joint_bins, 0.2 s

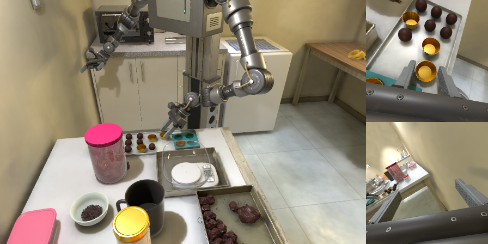R joints -33 52 -3 68 -1 65 -128, 318 -545 155, 82 57 -7, 54 -81 -23, 110. L joints 20 42 -92 107 27 -41 -136, 371 164 38, 59 -33 -73, -48 -88 0, 46. Torso joints 890. Base. Camera 1024 855 711, -63 -55 -54, -66 75 1

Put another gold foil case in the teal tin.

128 128 128 128 128 128 128 255 129 129 128 127 124 129 132 101 128 128 128 128
